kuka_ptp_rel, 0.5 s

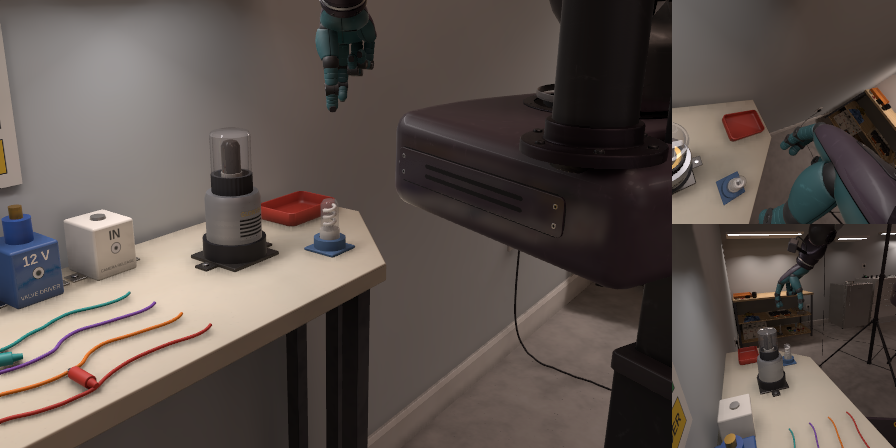R joints -41 27 -37 118 -36 15 77, 517 10 232, 0 0 -100, 84 -55 0, 78, tips 15 0 124, 23 94 126, 6 94 125, -10 40 66, -22 39 60. Torso joints 773. Camera -376 526 386, 82 -48 -31, -50 -86 0

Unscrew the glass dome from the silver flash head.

PTP_REL {A1 -5.90, A2 10.04, A3 3.63, A4 -19.14, A5 10.85, A6 22.11, A7 9.92}
GRIP(78.5)
